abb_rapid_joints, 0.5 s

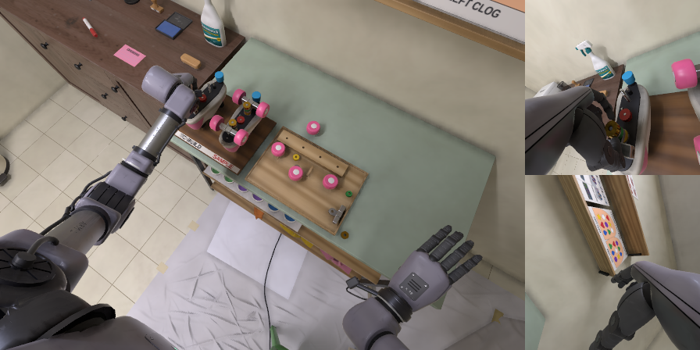R joints -26 0 136 123 21 -151, 444 -255 299, 75 -49 -44, 58 16 80, 96, tips 15 -12 123, 26 105 124, 5 106 125, -16 106 122, -40 102 103. L joints 13 29 84 10 -66 34, 536 521 156, 0 -2 -100, -83 -55 1, 19, tips 16 -22 108, 23 -69 110, 5 -43 73, -11 -40 65, -27 -37 59. Torso joints 602. Base. Head 33 69. Camera 207 30 869, 30 20 -93, 54 -84 0
T_ROB_R: MoveAbsJ [-26.4,0.3,136.0,123.3,20.9,-151.0], vmax, fine, tool0;
T_ROB_R: g_MoveTo 96.0;
T_ROB_R: Set_thumb [15.0,-12.0,123.1];
T_ROB_R: Set_index [25.9,105.4,124.4];
T_ROB_R: Set_middle [5.0,106.2,125.3];
T_ROB_R: Set_ring [-16.1,106.2,121.7];
T_ROB_R: Set_little [-39.7,102.0,103.2];
T_ROB_L: MoveAbsJ [13.0,29.1,83.9,10.1,-65.9,33.8], vmax, fine, tool0;
T_ROB_L: g_MoveTo 18.6;
T_ROB_L: Set_thumb [15.6,-22.3,108.2];
T_ROB_L: Set_index [22.9,-68.5,109.8];
T_ROB_L: Set_middle [5.0,-43.3,73.2];
T_ROB_L: Set_ring [-11.3,-40.2,64.9];
T_ROB_L: Set_little [-27.0,-37.5,58.5];
Set_torso [601.6];
Set_base [0.0,0.0,0.0];
Set_head [32.9,68.8];

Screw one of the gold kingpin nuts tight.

T_ROB_R: Set_ring [-16.1,106.2,121.8];
T_ROB_L: MoveAbsJ [27.7,16.7,64.6,-21.6,-89.0,83.6], vmax, fine, tool0;
T_ROB_L: g_MoveTo 17.1;
T_ROB_L: Set_thumb [15.5,-23.1,108.6];
T_ROB_L: Set_index [22.9,-68.3,109.9];
T_ROB_L: Set_middle [5.0,-43.0,73.6];
T_ROB_L: Set_ring [-11.4,-40.2,65.5];
T_ROB_L: Set_little [-27.1,-37.7,59.6];
Set_base [0.0,-0.2,0.0];
Set_head [32.8,68.8];
